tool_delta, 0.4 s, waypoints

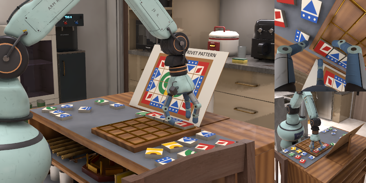R 160 354 1209, 16 99 -4, -62 13 77, 72, tips 0 -44 146, 38 22 146, -38 22 146. Base. Camera 418, 0 21 98, 100 0 0

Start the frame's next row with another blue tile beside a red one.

R622409487492506501501t500500500i500500500m499500500 B500500500
